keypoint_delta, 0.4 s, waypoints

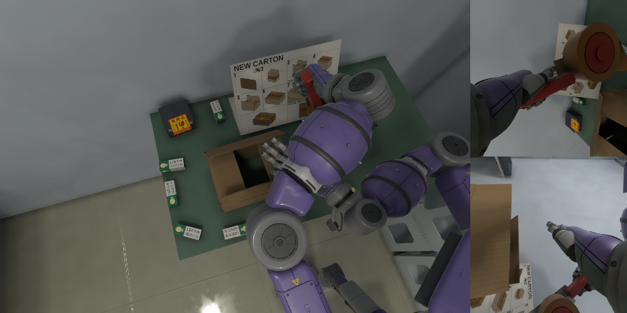R 159 635 246, -14 48 86, -88 -45 11, 30, tips 56 104 74, 27 143 97, 4 153 102, -18 145 98. L 143 553 367, -63 78 6, -20 -9 -98, 0, tips 64 -97 79, 22 -47 82, 5 -43 74, -12 -45 68. Base. Camera 987, 0 94 35, 100 0 0

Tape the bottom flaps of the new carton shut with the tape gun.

R441494466480550456497525488t500500500i500500500m500500501r500500500 L508457471484487511485486511t501501500i500502494m500499494r500499497 B500500500
